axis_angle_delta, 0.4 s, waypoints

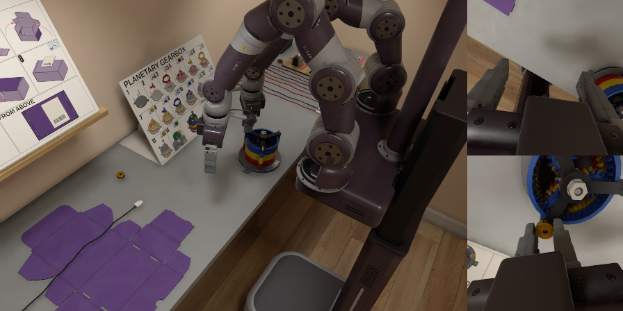R 394 -17 112, 0 -1 -100, -68 73 0, 24. L 345 249 198, 0 0 -100, 42 -91 0, 94. Base. Camera -106 932 948, 37 -64 -67, -83 -55 7

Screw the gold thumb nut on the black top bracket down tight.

right position: 0.1 -0.2 0.0; rotation: -0.01 -0.01 1.00 29.3; gripper: 3.4
left position: 0.0 0.0 0.0
base: 0.0 0.0 0.0
